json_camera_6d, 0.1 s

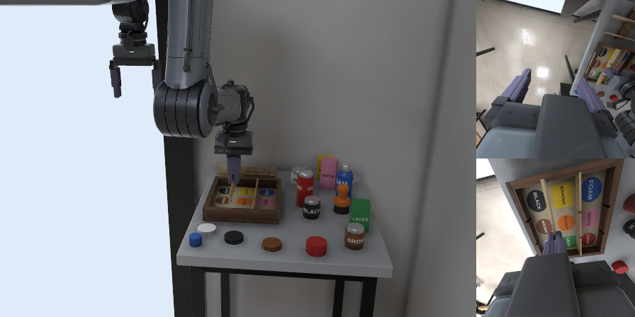R -11 51 1218, 0 94 34, 99 4 -10, 3. L -259 -169 1204, 0 94 35, 99 4 -10, 94. Base. Camera 555, 0 -94 -35
{"right": {"position": [-0.011, 0.051, 1.218], "rotation": [0.108, -0.339, 0.934, 0.994, 0.038, -0.101], "gripper": 0.003}, "left": {"position": [-0.259, -0.169, 1.204], "rotation": [0.108, -0.351, 0.930, 0.994, 0.037, -0.102], "gripper": 0.094}, "base": [0.000, 0.000, 0.000]}

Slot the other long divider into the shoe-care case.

{"right": {"position": [-0.010, 0.056, 1.220], "rotation": [0.108, -0.340, 0.934, 0.994, 0.038, -0.102], "gripper": 0.000}, "left": {"position": [-0.259, -0.169, 1.204], "rotation": [0.108, -0.351, 0.930, 0.994, 0.037, -0.102], "gripper": 0.094}, "base": [0.000, 0.000, 0.000]}
